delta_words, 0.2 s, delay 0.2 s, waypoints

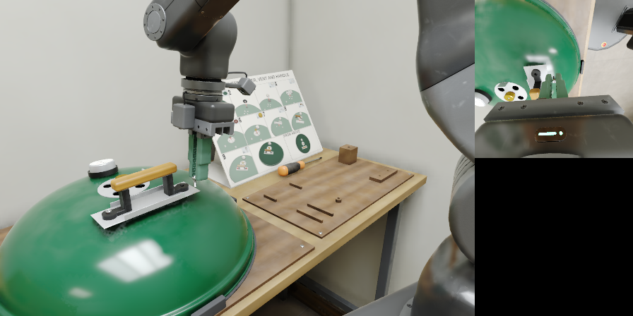R -71 229 534, -10 99 -10, 67 -1 -75, 8. Camera 410, -1 36 93, 100 2 0

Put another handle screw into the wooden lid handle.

R down 3 near 1 tipaway 0 close 8
